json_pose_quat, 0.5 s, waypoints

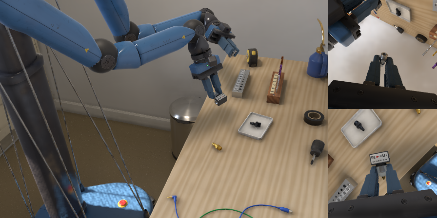R 505 199 87, 37 -13 -92, -62 -77 -14, 20. L 533 327 185, 64 -75 -19, 62 64 -45, 15. Camera 735 -799 769, -32 74 -59, 94 35 -6
{"right": {"position": [0.505, 0.199, 0.087], "rotation": [0.004, -0.920, 0.337, -0.198], "gripper": 0.020}, "left": {"position": [0.533, 0.327, 0.185], "rotation": [0.500, 0.148, 0.756, -0.395], "gripper": 0.015}}

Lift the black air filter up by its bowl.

{"right": {"position": [0.503, 0.181, 0.115], "rotation": [0.122, -0.768, 0.625, -0.075], "gripper": 0.000}, "left": {"position": [0.539, 0.282, 0.192], "rotation": [0.498, 0.148, 0.758, -0.395], "gripper": 0.000}}
